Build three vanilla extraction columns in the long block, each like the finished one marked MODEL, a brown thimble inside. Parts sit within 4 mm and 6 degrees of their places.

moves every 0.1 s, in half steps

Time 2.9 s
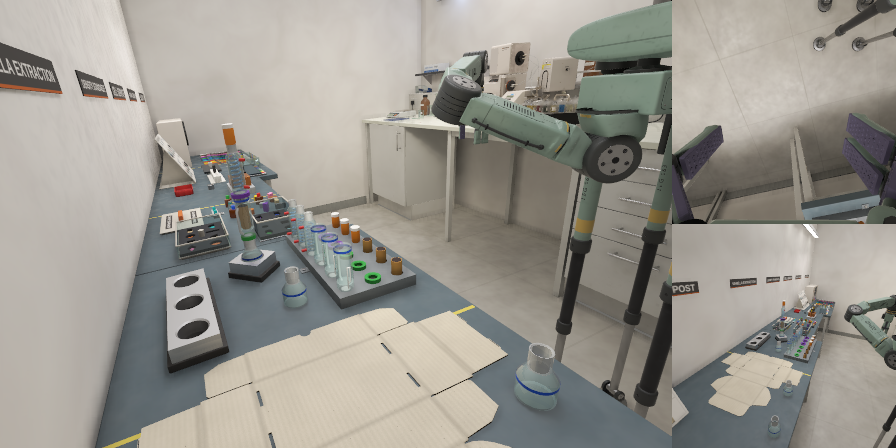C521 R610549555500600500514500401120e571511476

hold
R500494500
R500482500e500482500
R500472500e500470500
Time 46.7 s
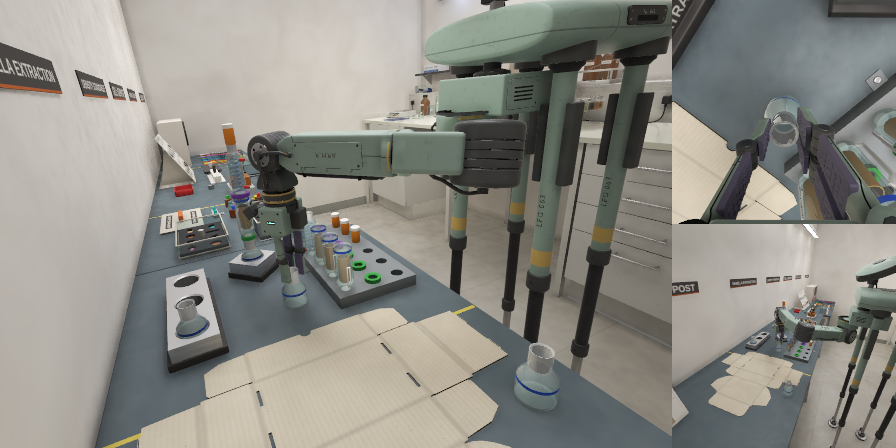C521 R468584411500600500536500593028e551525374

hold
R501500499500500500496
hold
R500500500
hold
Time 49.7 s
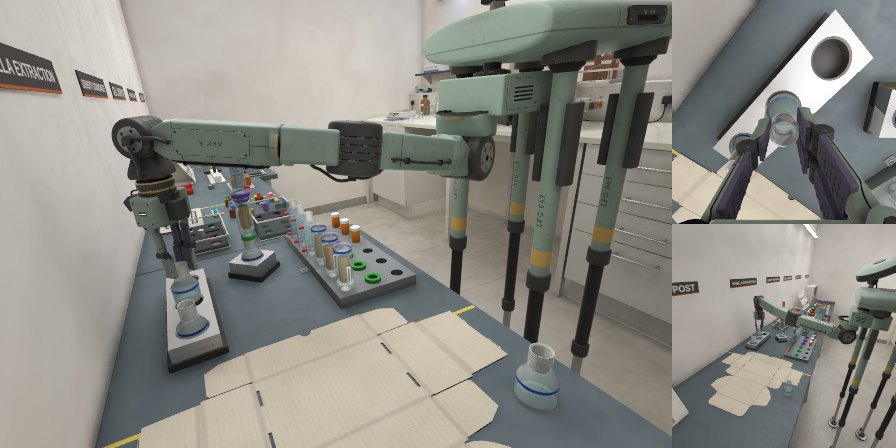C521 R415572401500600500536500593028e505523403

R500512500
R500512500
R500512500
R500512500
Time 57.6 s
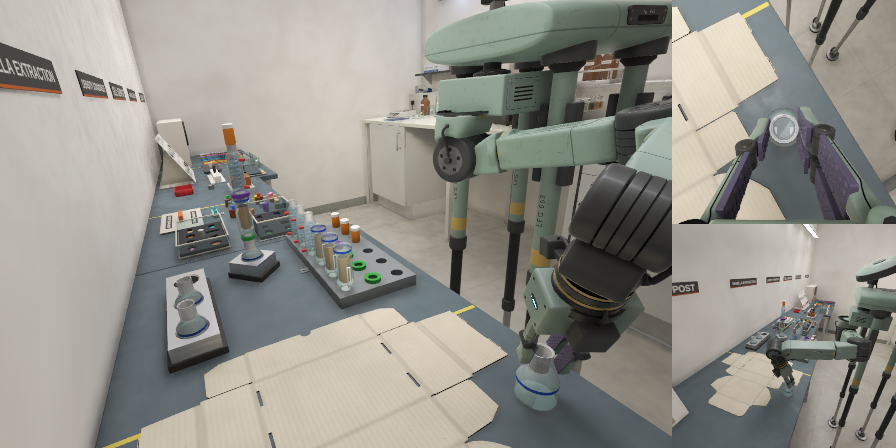C521 R560583341505591541599500489029e617524384

hold
hold
R500500500500500500496
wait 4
R500478500
R499454501
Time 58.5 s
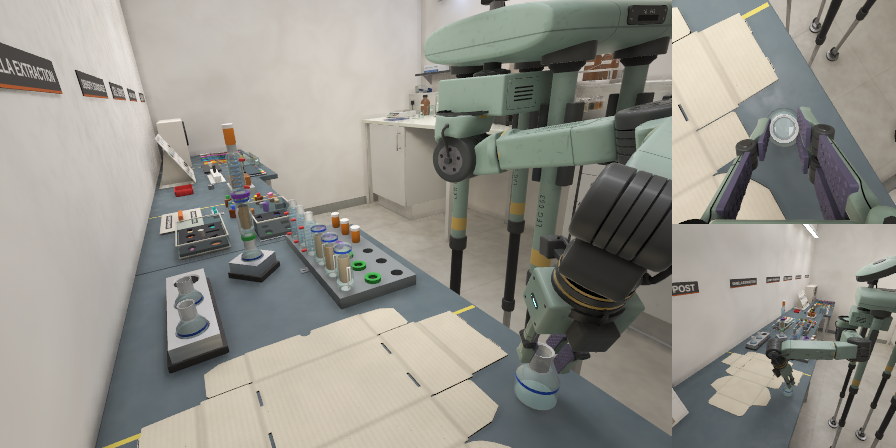C521 R560582341504591541599500489028e617524384

R491430506500498500500e491456508
R479420513e486454506
R455430522500496500500
R432452536500494500500
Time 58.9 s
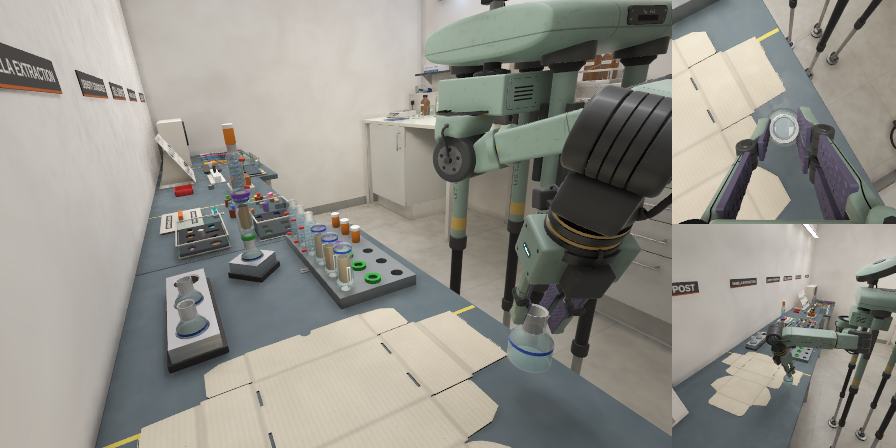C521 R555567343504591541600500491028e615516385

R413476546500492500500
R403490550500490500500
R398498553501490501500e461490485
R399500551501490501500e458488485
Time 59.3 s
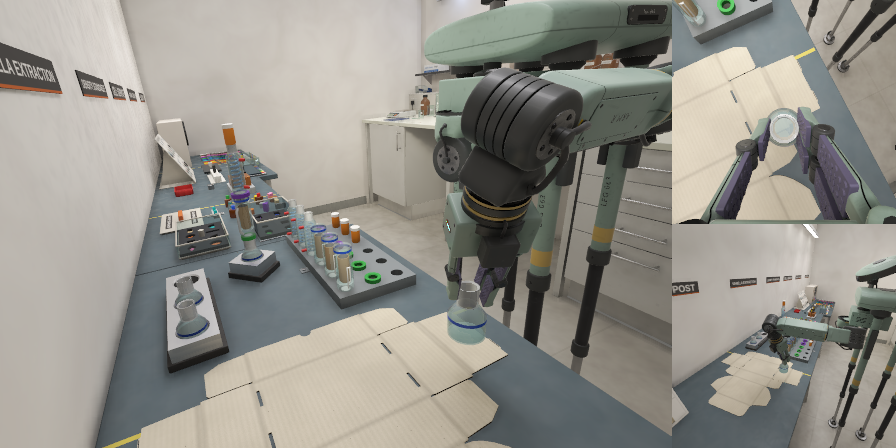C521 R537564353502591541600500497028e608513383

R396498554500490500500
R399496554500488500500
R399498554501488501500
R399498551500490503500
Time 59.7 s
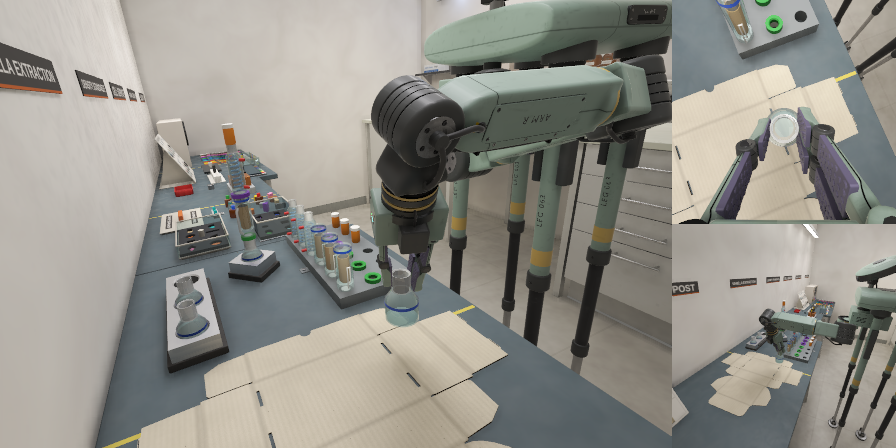C521 R516564365499591541600499505028e597511379

R398498553499490501500e438490488
R399498554500490500500e435504485
R401498553501490501500e432518482
R398498553500490503500e429516485
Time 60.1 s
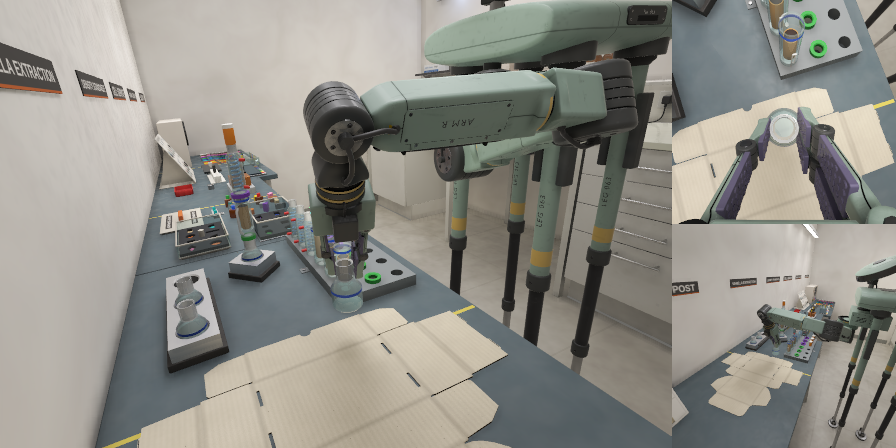C521 R495563376496591541599499511028e584512376

R398498553499490501500e424502494
R398496553499490501500e421494499
R398498553500490500500e417494503
R401498553501490501500e418494508
